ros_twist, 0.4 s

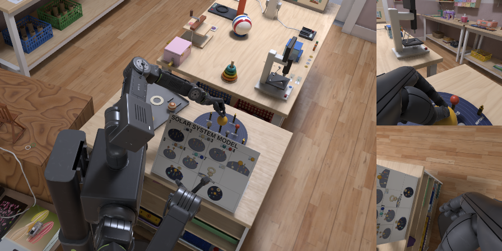R 271 -84 458, -30 83 -47, 54 -26 -80, 81, tips 13 -10 103, 18 89 104, 3 90 105, -11 90 102, -24 88 86. L 453 571 143, 52 -46 -72, -66 -75 0, 0, tips 12 -34 104, 14 -43 105, 6 -36 60, -8 -34 53, -18 -33 48. Base. Camera 207 -700 1444, 5 67 -74, 99 4 10

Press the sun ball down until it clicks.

right_twist: {linear: {x: -0.003, y: -0.003, z: 0.001}, angular: {x: 0.00, y: 0.00, z: 0.00}}
right_gripper: {position: 0.081}
right_thumb: {thumb_x: 0.000, thumb_y: 0.000, thumb_z: 0.000}
right_index: {index_x: 0.000, index_y: 0.000, index_z: 0.000}
right_middle: {middle_x: 0.000, middle_y: 0.000, middle_z: 0.000}
right_ring: {ring_x: 0.000, ring_y: 0.000, ring_z: 0.000}
right_little: {little_x: 0.000, little_y: 0.000, little_z: 0.000}
left_twist: {linear: {x: -0.001, y: -0.003, z: -0.032}, angular: {x: 0.00, y: 0.00, z: 0.00}}
left_gripper: {position: 0.001}
left_thumb: {thumb_x: 0.002, thumb_y: -0.023, thumb_z: -0.011}
left_index: {index_x: 0.006, index_y: 0.023, index_z: -0.010}
left_middle: {middle_x: 0.000, middle_y: 0.000, middle_z: -0.003}
left_ring: {ring_x: 0.000, ring_y: 0.000, ring_z: -0.005}
left_little: {little_x: -0.001, little_y: -0.003, little_z: -0.004}
cmd_vel: {linear: {x: 0.000, y: 0.000}, angular: {z: 0.000}}
